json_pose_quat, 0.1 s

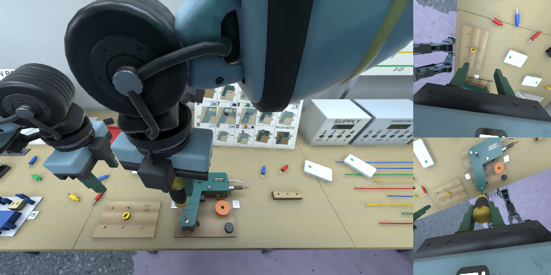R 330 50 251, 1 0 -100, -15 -99 0, 31. L 397 236 177, -1 0 -100, 100 0 -1, 57. Base. Head 0 45. Camera 201 0 498, 71 0 -71, 0 -100 0
{"right": {"position": [0.330, 0.050, 0.251], "rotation": [0.000, -0.997, 0.076, -0.005], "gripper": 0.031}, "left": {"position": [0.397, 0.236, 0.177], "rotation": [0.002, -0.707, -0.707, 0.002], "gripper": 0.057}, "base": [0.000, 0.000, 0.000], "head": [-0.002, 0.786]}

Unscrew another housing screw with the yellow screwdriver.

{"right": {"rotation": [-0.001, -0.975, 0.222, -0.005], "gripper": 0.000}, "head": [-0.001, 0.784]}
